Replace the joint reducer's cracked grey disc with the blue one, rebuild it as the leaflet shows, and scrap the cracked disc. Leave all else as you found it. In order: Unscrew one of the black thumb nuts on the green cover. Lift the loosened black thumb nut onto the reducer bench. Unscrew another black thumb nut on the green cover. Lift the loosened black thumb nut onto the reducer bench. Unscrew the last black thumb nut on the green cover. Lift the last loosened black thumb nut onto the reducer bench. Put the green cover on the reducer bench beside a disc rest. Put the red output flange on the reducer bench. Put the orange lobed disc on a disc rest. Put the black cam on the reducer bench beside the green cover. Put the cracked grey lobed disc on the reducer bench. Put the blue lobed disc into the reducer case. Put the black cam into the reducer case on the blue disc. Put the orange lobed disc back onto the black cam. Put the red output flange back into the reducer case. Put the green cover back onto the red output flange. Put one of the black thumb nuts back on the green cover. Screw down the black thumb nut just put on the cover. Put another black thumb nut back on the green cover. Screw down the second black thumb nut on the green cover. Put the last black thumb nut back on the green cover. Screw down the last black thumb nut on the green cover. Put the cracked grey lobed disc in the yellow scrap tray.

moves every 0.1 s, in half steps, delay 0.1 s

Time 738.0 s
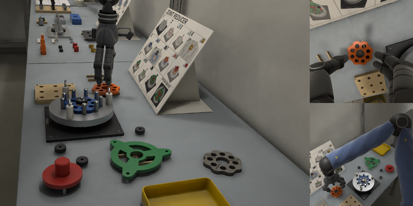C525 R463595511501600499494499400070t500453675i515545676m485545676e434473412

R496514502e523530492
R498514501e523530492
R497518499
R497518499
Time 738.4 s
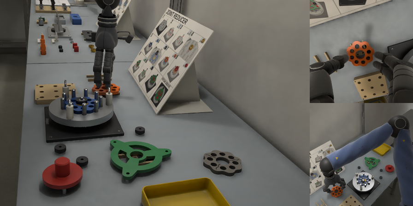C525 R463598511501600499494499400070t500453675i515545676m485545676e438478411

R496516502
R498512501
R498508501
hold
